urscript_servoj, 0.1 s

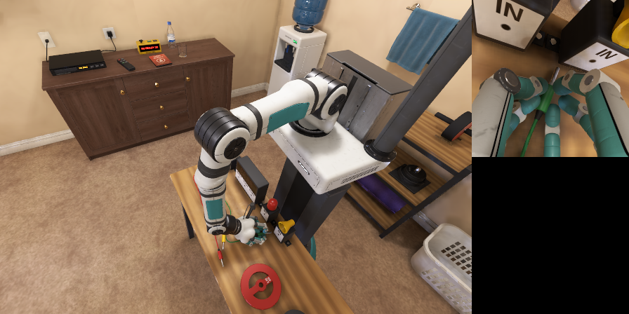R joints -12 82 101 27 47 -74, 238 124 24, -74 17 -65, 41 88 -23, 20, tips 0 -18 145, 17 -5 144, 10 14 144, -9 17 145, -17 -9 145. Torso joints 845. Base. Camera 555 425 931, -32 -60 -73, -91 41 6
servoj([-0.2181, 1.4274, 1.7702, 0.4687, 0.8122, -1.2959])
rq_move(223)
set_thumb([0.000, -0.018, 0.145])
set_index([0.017, -0.005, 0.144])
set_middle([0.010, 0.014, 0.144])
set_ring([-0.009, 0.017, 0.145])
set_little([-0.017, -0.009, 0.145])
set_torso([0.845])
set_base([0.000, 0.000, 0.0000])

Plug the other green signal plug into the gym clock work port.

servoj([-0.2175, 1.4306, 1.7679, 0.4707, 0.8158, -1.2972])
rq_move(215)
set_thumb([0.000, -0.022, 0.147])
set_index([0.021, -0.006, 0.147])
set_middle([0.012, 0.018, 0.147])
set_ring([-0.014, 0.018, 0.147])
set_little([-0.021, -0.007, 0.147])
set_base([0.000, 0.000, -0.0002])
